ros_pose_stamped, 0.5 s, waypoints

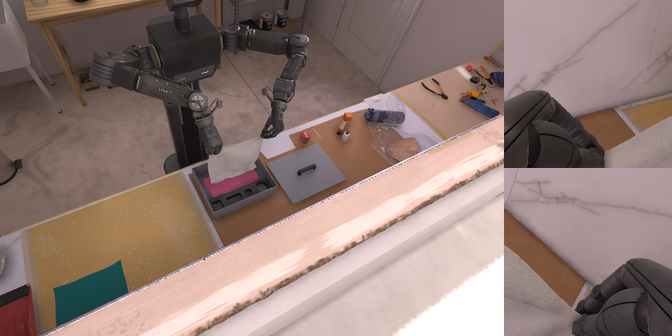R 563 -103 349, 0 4 -100, 100 -1 0, 0, tips 12 37 105, 20 43 106, 4 41 106, -11 38 102, -23 40 92. L 572 97 339, -5 -65 -76, -100 8 0, 0, tips 13 -36 105, 17 -42 105, 4 -39 106, -10 -38 102, -23 -40 92. Base. Camera 1190 -386 1248, -46 33 -83, 50 86 7
right_pose: {position: {x: 0.5626, y: -0.1031, z: 0.3489}, orientation: {x: -0.710, y: -0.704, z: -0.014, w: 0.014}}
right_gripper: {position: 0.0000}
right_thumb: {thumb_x: 0.0124, thumb_y: 0.0369, thumb_z: 0.1053}
right_index: {index_x: 0.0197, index_y: 0.0432, index_z: 0.1059}
right_middle: {middle_x: 0.0036, middle_y: 0.0407, middle_z: 0.1062}
right_ring: {ring_x: -0.0105, ring_y: 0.0379, ring_z: 0.1018}
right_little: {little_x: -0.0233, little_y: 0.0400, little_z: 0.0916}
left_pose: {position: {x: 0.5724, y: 0.0970, z: 0.3387}, orientation: {x: 0.635, y: -0.689, z: 0.237, w: 0.255}}
left_gripper: {position: 0.0000}
left_thumb: {thumb_x: 0.0125, thumb_y: -0.0356, thumb_z: 0.1055}
left_index: {index_x: 0.0171, index_y: -0.0416, index_z: 0.1053}
left_middle: {middle_x: 0.0037, middle_y: -0.0393, middle_z: 0.1062}
left_ring: {ring_x: -0.0103, ring_y: -0.0383, ring_z: 0.1024}
left_little: {little_x: -0.0233, little_y: -0.0399, little_z: 0.0918}
base: {forward: 0.0000, left: 0.0000, turn_left: 0.000}

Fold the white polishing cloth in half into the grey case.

right_pose: {position: {x: 0.5635, y: -0.1065, z: 0.3369}, orientation: {x: -0.707, y: -0.707, z: -0.012, w: 0.013}}
right_thumb: {thumb_x: 0.0139, thumb_y: 0.0509, thumb_z: 0.1000}
right_index: {index_x: 0.0174, index_y: 0.0345, index_z: 0.1024}
right_middle: {middle_x: 0.0037, middle_y: 0.0361, middle_z: 0.1034}
right_ring: {ring_x: -0.0105, ring_y: 0.0378, ring_z: 0.1018}
right_little: {little_x: -0.0236, little_y: 0.0403, little_z: 0.0920}
left_pose: {position: {x: 0.5733, y: 0.0956, z: 0.3373}, orientation: {x: 0.651, y: -0.707, z: 0.187, w: 0.203}}
left_gripper: {position: 0.0001}
left_thumb: {thumb_x: 0.0141, thumb_y: -0.0500, thumb_z: 0.1001}
left_index: {index_x: 0.0170, index_y: -0.0336, index_z: 0.1022}
left_middle: {middle_x: 0.0040, middle_y: -0.0353, middle_z: 0.1041}
left_ring: {ring_x: -0.0103, ring_y: -0.0390, ring_z: 0.1023}
left_little: {little_x: -0.0232, little_y: -0.0402, little_z: 0.0917}
base: {forward: 0.0000, left: -0.0001, turn_left: 0.000}
